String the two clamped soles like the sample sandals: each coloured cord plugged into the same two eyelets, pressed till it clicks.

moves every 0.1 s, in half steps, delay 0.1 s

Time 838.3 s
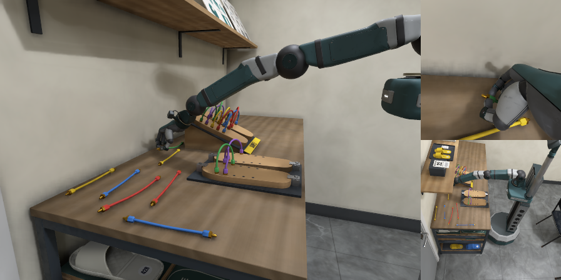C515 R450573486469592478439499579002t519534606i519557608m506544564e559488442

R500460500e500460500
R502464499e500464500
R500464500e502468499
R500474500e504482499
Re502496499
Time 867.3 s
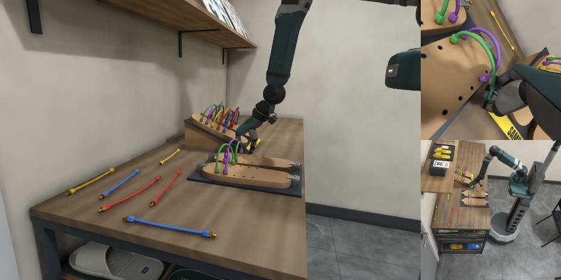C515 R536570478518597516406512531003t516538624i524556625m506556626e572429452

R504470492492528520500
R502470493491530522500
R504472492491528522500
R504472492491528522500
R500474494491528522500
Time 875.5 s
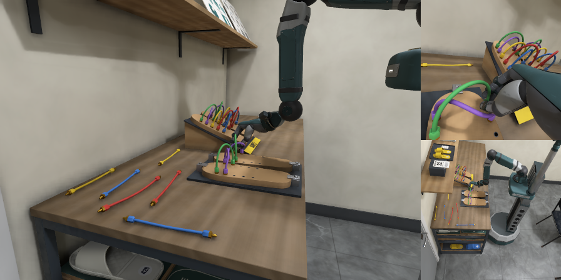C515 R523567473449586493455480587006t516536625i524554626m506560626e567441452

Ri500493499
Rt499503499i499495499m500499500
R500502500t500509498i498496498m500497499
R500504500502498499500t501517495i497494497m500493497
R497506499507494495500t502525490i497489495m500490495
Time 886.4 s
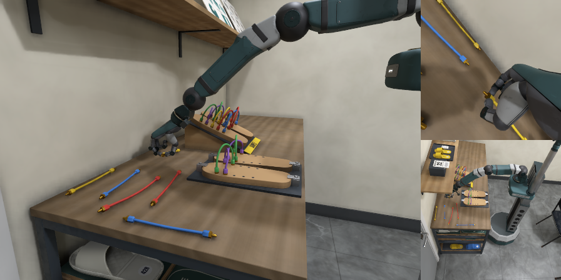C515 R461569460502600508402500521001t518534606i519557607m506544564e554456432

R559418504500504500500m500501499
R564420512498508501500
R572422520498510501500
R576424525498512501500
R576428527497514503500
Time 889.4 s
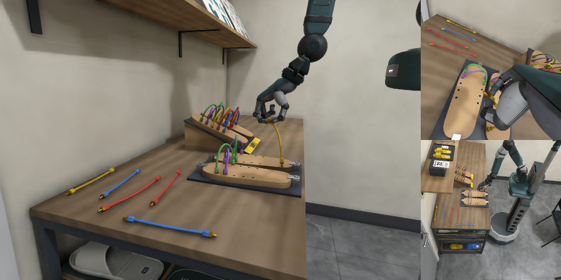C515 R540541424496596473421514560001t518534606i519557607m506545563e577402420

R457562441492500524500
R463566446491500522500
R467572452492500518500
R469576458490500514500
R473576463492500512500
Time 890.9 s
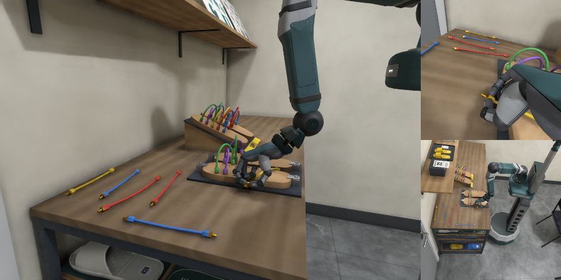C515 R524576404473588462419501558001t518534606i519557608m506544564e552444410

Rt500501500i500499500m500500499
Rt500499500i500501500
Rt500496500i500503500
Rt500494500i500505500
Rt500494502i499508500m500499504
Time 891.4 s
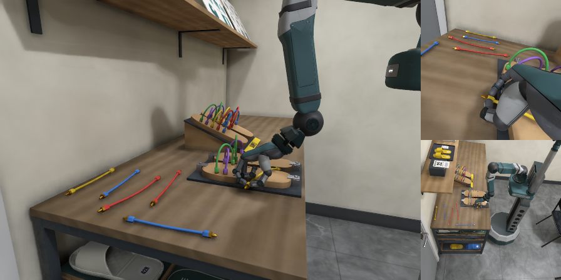C515 R524576404473588462419501558005t518532606i518559608m506544564e552444410

Rt500496500m500500506
Rm500500506
R500496500m500500506
R500476500
R500458500m500500503
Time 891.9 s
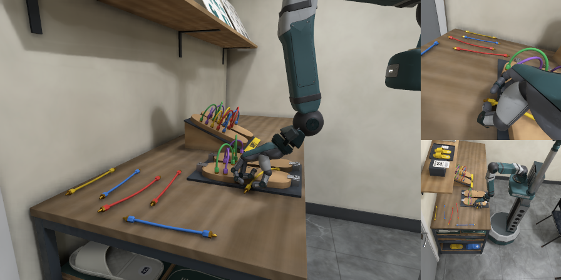C515 R524576404473588462419501558013t518527606i518566608m506544571e552444410

R500468500
Rm500500501
hold
R499500498t499500500
hold
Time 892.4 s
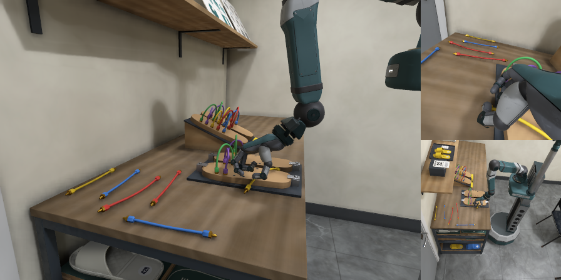C515 R524570404473588462419501558013t518527606i517566608m506544574e553438410

hold
Rt500500501i500502502m500500501
Rt501494509i499509511m499501512
Rt500480517i500522517m499513534
Rt500469516i505533513m499542547
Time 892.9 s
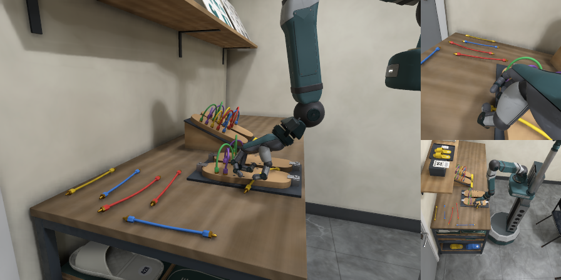C515 R524570404473588462419501558019t518524611i517572615m506543581e553438410

Rt499470508i506529505m500554538
Rt499479501i503516500m501545517
Rt498490499i503505499m501528503
Ri502501500m501513500
Rm501507500
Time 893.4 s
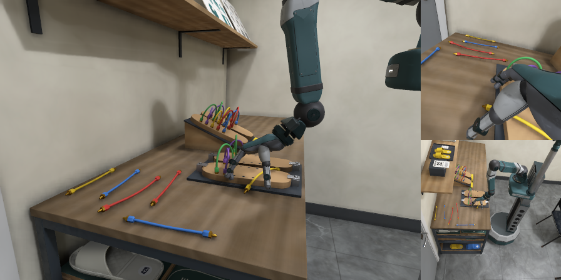C515 R524570404473588462419501558096t516488623i522605624m506602626e553438410

hold
R503494503503498508500t499511501i500485501m500489499
R510486505509494518500i500488501
R515480507511492524500t500514501i500487500m500489500
R516478509512494527500t500511500i500489500m500488500
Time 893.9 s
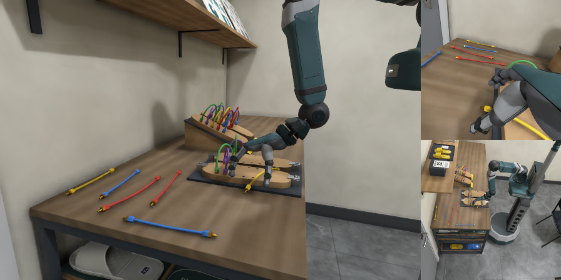C515 R525568405465587465417489555079t515500625i523593625m506595625e553440411

R516480509515494529500t500511500i500488500m500488500
R514480508515494529500t500511500i500488500m500488500
R512484504512496521500t500501500i501500500m500499500
R507492502506498511500t500508500i500498500m500497500
Rt500503500i500497500m500495500
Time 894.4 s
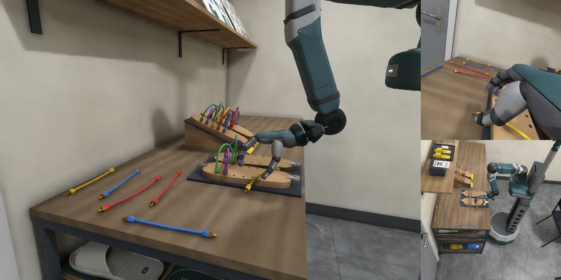C515 R528563407450582472419467549056t515511625i524582626m506584625e551447412

Rm500495500
Rt500501500i500499500m500499500
Rt500510498i500496499m500496499
Rt500502500i500499500m500498500
Rt500506499i500496499m500496499
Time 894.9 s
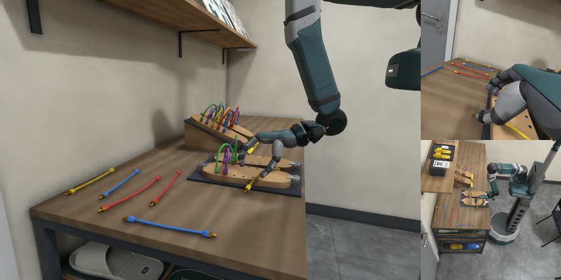C515 R528563407450582472419467549043t515519624i524576625m506578625e551447412

Rt500496500i500501500m500501500
Rt500497500
hold
hold
hold
R499524503504498499500t500512500i500489500m500489500
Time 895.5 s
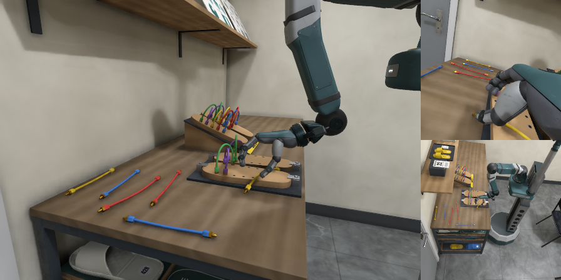C515 R528563407450582472419467549045t515516624i524577625m506578625e551447412

R495544504508496497500
R494548502508496497500t500507500i500493500m500493500
R494542500t501504500
R495532498502498499500t500502500i500498500m500498500
R492524496t500504499
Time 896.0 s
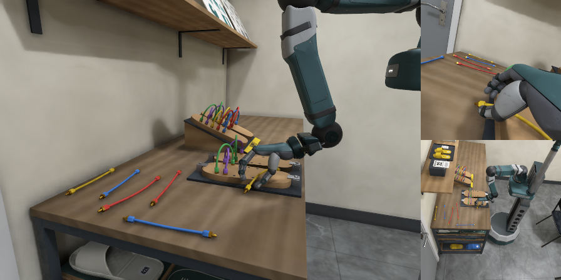C515 R526574407452584475418466545025t515527624i524567625m506568625e550457412

R495514498t500501500i500498500
Rt500506499i500498500m500498500
Rt500498500i500501500m500501500
Rt500505499i500497499m500497499
Rt500501501i500496500m500496500
Ri500497501
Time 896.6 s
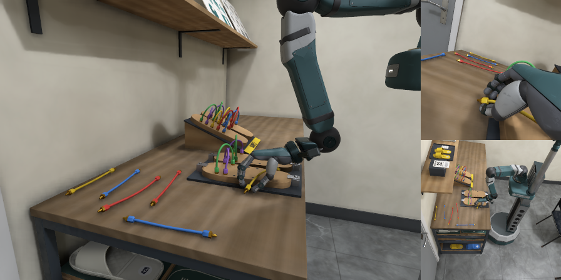C515 R526576406452584475417466545018t515531623i524564625m506565624e550458412

Rt500501501i500497501m500497501
Rt500504500i500495500m500496500
Rt500505500i500494500m500496500
Ri500494500m500495500
Rt500499500i500499500m500496501
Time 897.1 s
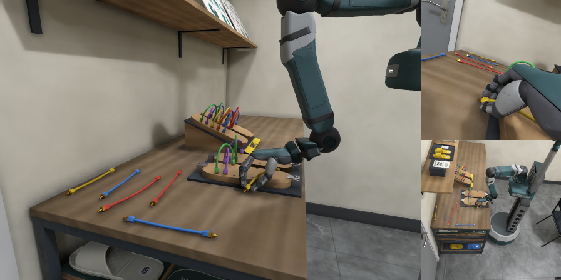C515 R526576406452584475417466545008t515535625i524558626m506559625e550458412

Rm500495500
Rm500497500
Rt501509498i499494499m500498499
Rt501514496i499492498m500497498
Rt500510497i499494498m500499498
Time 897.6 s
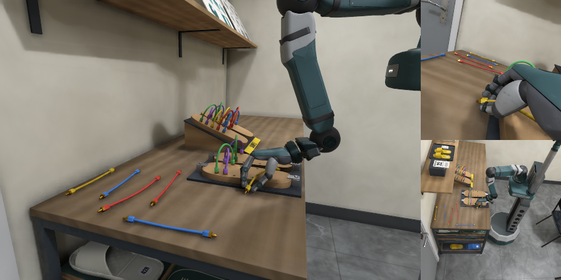C515 R526576406452584475417466545007t515534625i524557626m506555626e550458412

Rt500509497i499494498m500497498
Rt501510497i498493498m500496498
Rt501511497i498492497
hold
hold
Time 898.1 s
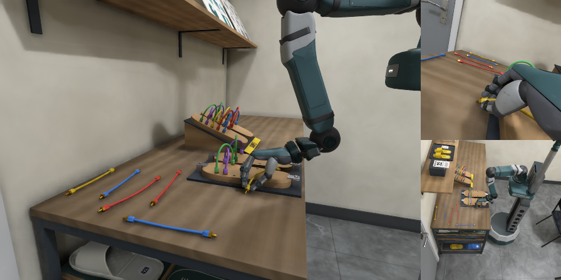C515 R526576406452584475417466545004t515536624i524556626m507555625e550458412

Rm499495498
R501484502501500497500
R500456506502500493500
R499430515503502484500
R499418526503502473500
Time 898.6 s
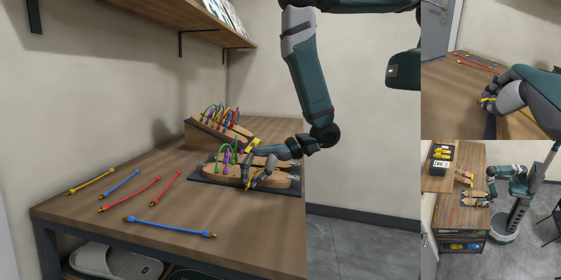C515 R526570407455586476416469545003t515537624i524555625m506555625e551446413

R499412532505502466500t501512497
R501410536505502462500t501513496
R501414544502504461500t502514495i498492497m500494497
R504420558501508461500t502516494i498491497m500492496
R507438576501512468500
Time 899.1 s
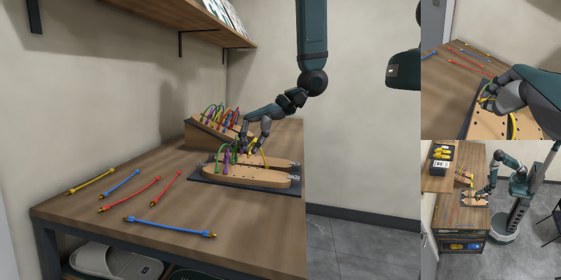C515 R527548417483596479412495547002t515538624i524555625m506555625e570409418

R510462596499518475500
R512484608499522481500
R516496613498524484500
R516506611500522487500
R516516607502518493500
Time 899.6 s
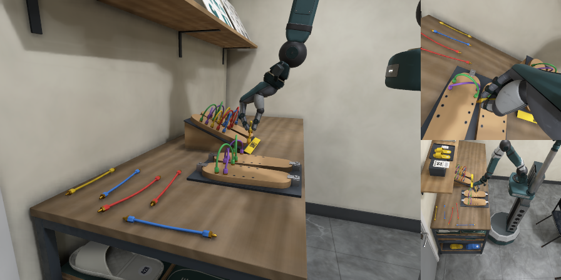C515 R531541440498598479421512561002t515538624i525554626m506555625e579402427

R515532580508504497500
R509552537517488505500
R505560502522476509500
R501554485525472510500
R500542483524470508500
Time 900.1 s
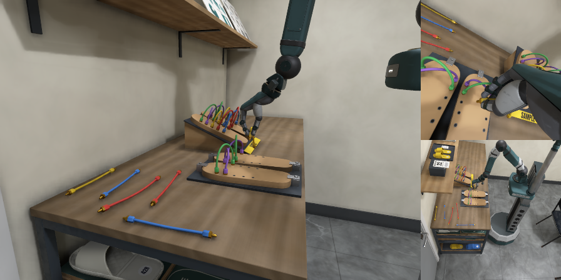C515 R533551455499599488421506560002t515538624i525554626m506555625e576411438

R501530485523470504500
R499520485522470502500
R496516484524470502500
R496514484524470502500
R497514486524472502500
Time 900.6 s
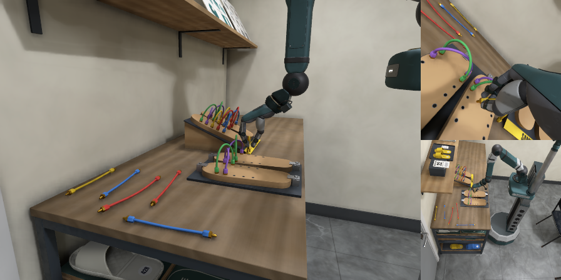C515 R533559451495599512406492533002t515538624i525554626m506555625e567421437

R497514486524472502500
R497516486524472502500
R493516488523474500500
R488520490519478499500
R486522492515484499500
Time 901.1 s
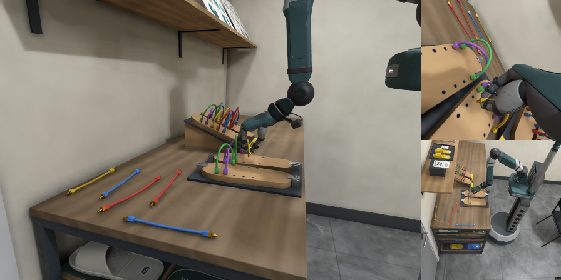C515 R531563449489594531401487506002t515538624i525554626m506555625e563428435

R492522496
R497516499502498499500
R499508498
R501504497500500500500
hold
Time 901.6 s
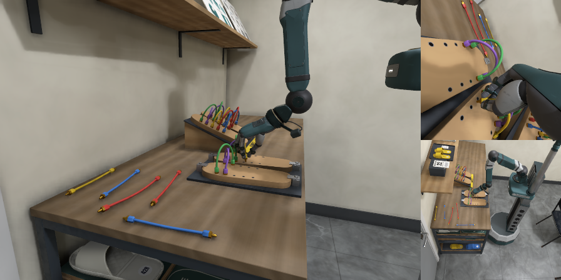C515 R529566448488593535401487500002t515538624i525554626m506555625e561432435

hold
R500498500
R500494500
R495494498500500500500
R490496497500498500500
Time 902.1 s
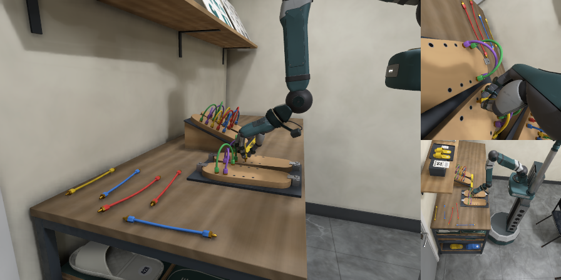C515 R529566448488593535401487500002t515538624i525554626m506555625e561431435

R490504497
R496510500
R500508500
hold
hold
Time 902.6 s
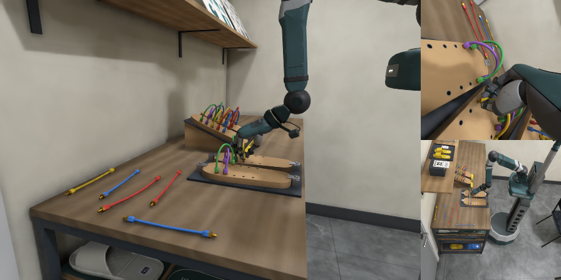C515 R528567448487593535401487499002t515538624i525554626m506555625e561432434

R500504500
hold
R498504501
hold
R499504498
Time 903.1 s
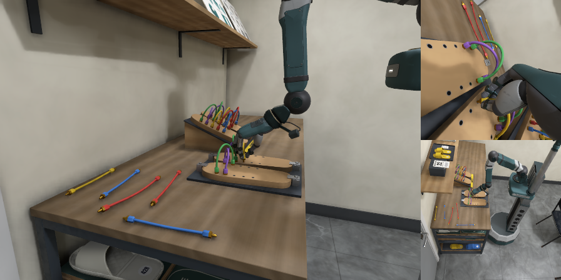C515 R528567448487593535401487499002t515538624i525554626m506555625e561432434

R500504496
R503504497
R506504500
R503504503
R501504504
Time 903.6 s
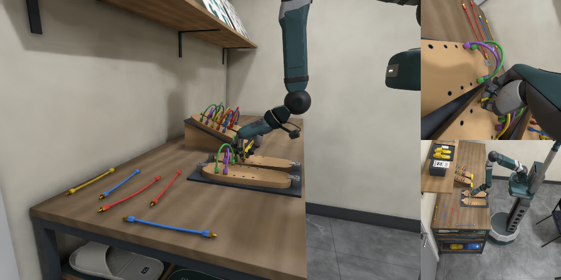C515 R528567448487593535401487499001t515538624i525554626m506555625e560432434

R501504502
R499504498
hold
hold
hold
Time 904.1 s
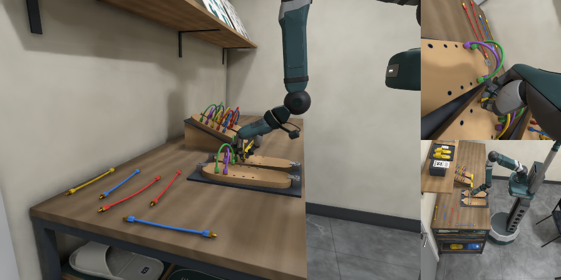C515 R528567448487593535401487499001t515538624i525554626m506555625e560432434

R500506500494504496500t502522491i496488495m499489495
R501510502491506493500t503524490i496487495m499489494
R502514499
R503518497
R502520499
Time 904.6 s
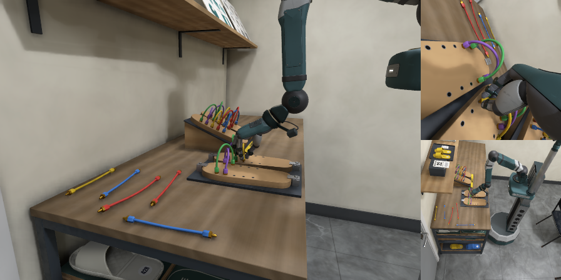C515 R528568448490594532401489502001t515539624i524554626m506555625e560432434

R499518503m500489495
R503516503
R505518502
R504520500
R502518499
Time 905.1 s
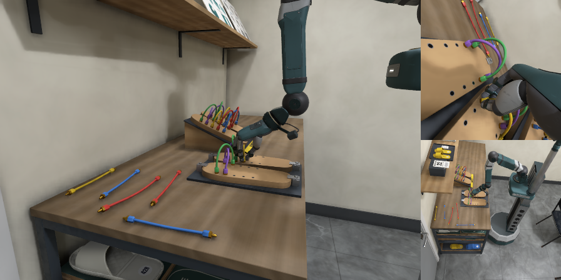C515 R528569448489594532401488502001t515538624i524554626m507554625e560434435

R500510500
R500502500
R500502500
hold
hold
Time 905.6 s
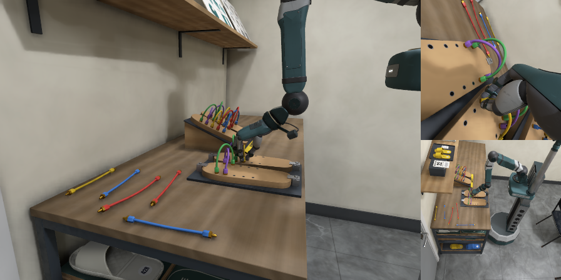C515 R528569448490594532401489502001t516538624i524554626m507554625e560433435

Rt502522491i497488495m499491496
Rt501509496i499497498m499499498
Rt500495499i501510500m500509500
Rt499490500i501513501m500512501
Rt499489501i501511500m500512502
Ri499505499m500512502
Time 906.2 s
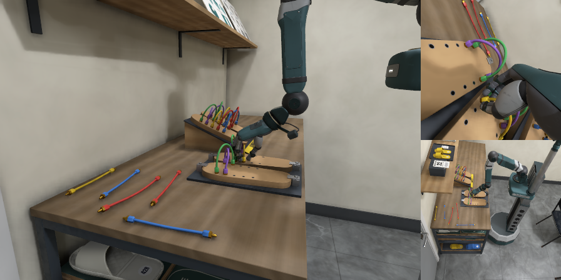C515 R528569448491594532401489502017t515530624i525566626m506559624e560433435

Rt500497500m500512502
Ri499499500m501513503
R496488500t500501500m501513503
R497464497m501513503
R510442498498502501500m501513503
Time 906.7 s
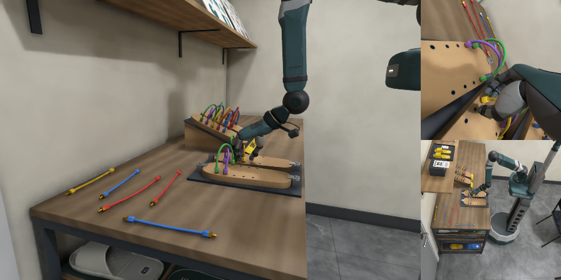C515 R528566447491594532401490502024t515528624i524566626m507568625e561430434

R540432509499508503500
R558438530498518505500m500497500
R559454555495528508500m499492499
R542476574493532509500m499492499
R521498586493532511500
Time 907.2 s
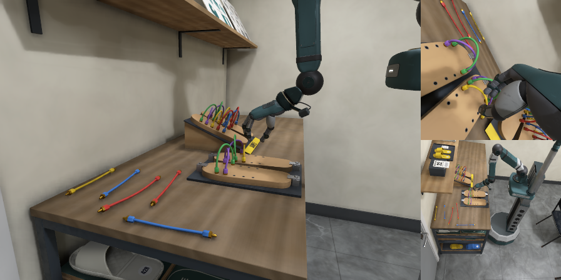C515 R540553457491595529403485521024t515528624i524565626m506568626e571418440

R498522586495528510500
R480542573496520508500
R468554559498514507500
R463556544498508507500
R470544528
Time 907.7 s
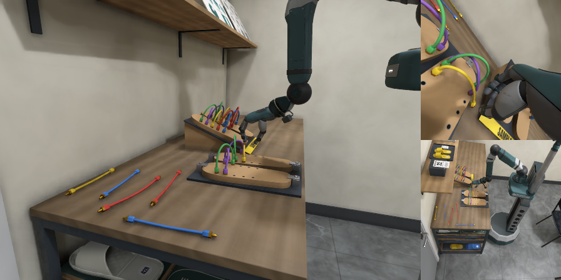C515 R535563474489595528410478538023t515528624i524565626m506566626e570430451

R486520514
R497504503500500500500
hold
hold
R498520501495502498500
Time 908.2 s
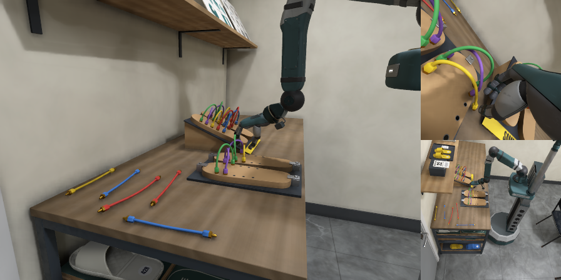C515 R533566476488595528410478538023t515528624i524565626m506566626e569433451

R496540501490504495500
R495542504492504496500
R498532505
R499518503
hold
